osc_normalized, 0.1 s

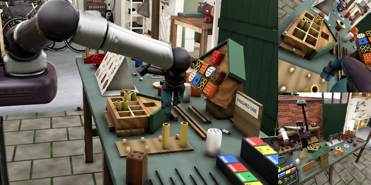R 507 -156 135, 0 0 -100, 24 97 0, 40, tips 15 19 125, 23 73 126, 6 74 125, -10 40 66, -21 39 60. Base. Camera 158 -1192 561, 23 92 -31, 97 -23 2

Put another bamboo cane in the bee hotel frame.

[-0.002, 0.000, -0.059, 0.000, 0.000, 0.000, 0.35, 0.000, 0.008, 0.000, -0.002, -0.015, 0.000, 0.000, -0.012, 0.000, 0.000, 0.000, 0.000, 0.000, 0.000, 0.000, 0.000, 0.000, 0.000]
